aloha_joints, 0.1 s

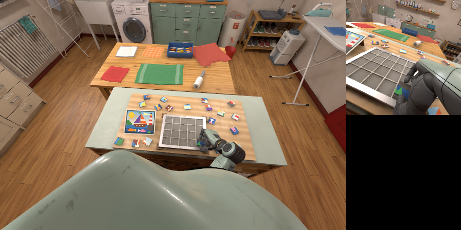R joints -2 -7 125 37 -94 -21, 417 165 48, -23 27 -94, 76 65 0, 24, tips 23 26 129, 22 85 131, 8 54 75, -14 51 67. Torso joints 627. Base. Head 46 55. Camera 80 52 796, 39 41 -82, 72 -69 0
[-0.034, -0.127, 2.173, 0.638, -1.649, -0.372, 0.21, 0.023, 0.026, 0.129, 0.022, 0.085, 0.131, 0.008, 0.054, 0.075, -0.014, 0.051, 0.067, 0.627, 0.000, 0.000, 0.000, 0.804, 0.968]

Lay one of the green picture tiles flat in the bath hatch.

[-0.036, -0.120, 2.154, 0.639, -1.654, -0.389, 0.08, 0.023, 0.036, 0.126, 0.024, 0.075, 0.127, 0.008, 0.053, 0.076, -0.014, 0.051, 0.068, 0.627, 0.000, 0.000, 0.000, 0.802, 0.968]
